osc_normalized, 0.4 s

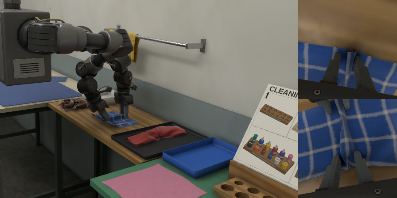R 469 -38 17, 51 0 -86, 0 -100 1, 26. L 579 -39 15, 8 0 -100, 0 -100 0, 25. Base. Camera -409 -1453 598, 61 75 -27, 78 -62 5

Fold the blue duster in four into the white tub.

[-0.002, 0.002, 0.000, 0.003, 0.002, 0.001, 0.70, 0.000, 0.001, -0.006, 0.000, 0.000, 0.000, 0.70, 0.000, 0.000, 0.000]
